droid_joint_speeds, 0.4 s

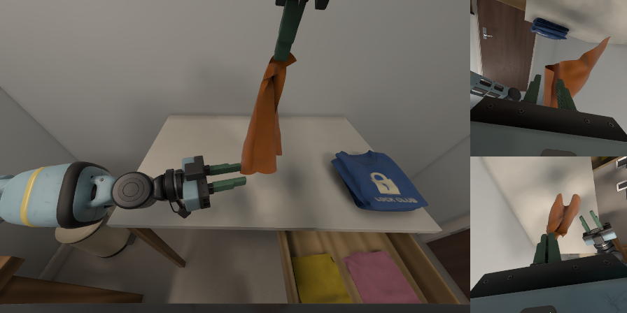R joints 151 20 -77 91 101 -107 -6, 481 -71 1236, 38 -1 -93, -91 18 -37, 2. L joints 106 50 -97 130 135 7 -60, 425 -7 1002, 26 -96 -7, 97 26 -1, 31. Torso joints 388. Base. Head 0 46. Camera 202 0 1292, 70 0 -72, 0 -100 0

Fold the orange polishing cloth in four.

[0.00, 0.00, 0.00, 0.00, 0.00, 0.00, 0.00, 0.95, 0.02, -0.03, -0.02, -0.02, 0.01, 0.02, 0.00, 0.72, 0.000, 0.000, 0.000, 0.000, 0.00, 0.00]
